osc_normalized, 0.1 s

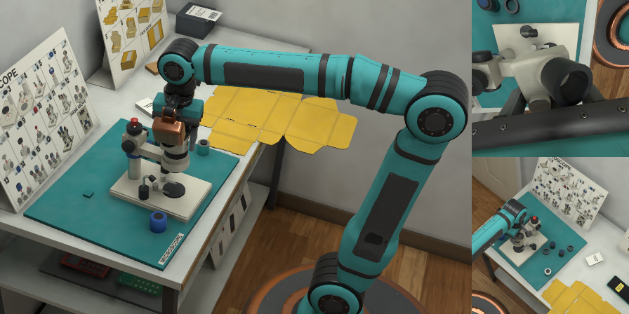R 519 -51 185, 0 0 -100, -100 1 0, 66. Camera 249 1182 1158, 8 -78 -62, -98 -18 10

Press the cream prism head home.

[0.000, 0.000, 0.021, 0.000, 0.001, 0.007, -0.21]
